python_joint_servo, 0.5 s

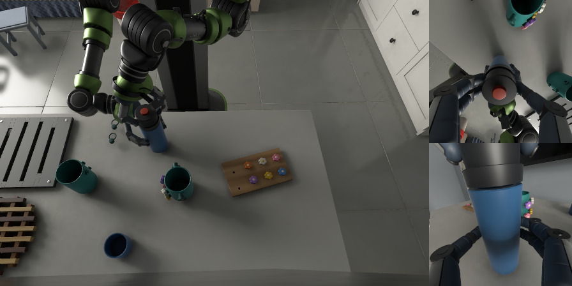R joints 9 -14 85 80 -96 -14, 420 -46 841, 63 76 -17, 77 -64 0, 54, tips 0 -36 145, 12 35 146, -12 35 146. L joints -36 2 119 8 -82 169, 424 -45 949, 0 0 -100, 66 -75 0, 49, tips 0 33 146, 12 -33 147, -12 -34 147. Torso joints 658. Base. Camera 789 123 1501, -45 2 -89, 2 100 2
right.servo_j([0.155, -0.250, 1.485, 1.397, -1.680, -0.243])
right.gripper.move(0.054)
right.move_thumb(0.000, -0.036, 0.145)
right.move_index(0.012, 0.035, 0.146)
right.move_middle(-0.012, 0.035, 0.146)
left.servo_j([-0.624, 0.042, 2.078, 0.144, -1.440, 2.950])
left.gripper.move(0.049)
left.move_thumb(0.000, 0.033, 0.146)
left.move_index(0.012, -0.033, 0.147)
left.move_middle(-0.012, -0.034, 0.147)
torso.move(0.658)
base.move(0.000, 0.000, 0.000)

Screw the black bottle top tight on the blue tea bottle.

right.servo_j([0.154, -0.251, 1.487, 1.396, -1.678, -0.243])
right.gripper.move(0.039)
right.move_thumb(0.000, 0.006, 0.129)
right.move_index(0.012, 0.000, 0.133)
right.move_middle(-0.012, -0.001, 0.132)
left.servo_j([-0.510, 0.143, 1.951, 0.667, -1.774, 2.153])
left.gripper.move(0.031)
left.move_thumb(0.000, 0.014, 0.140)
left.move_index(0.012, -0.018, 0.144)
left.move_middle(-0.012, -0.018, 0.144)
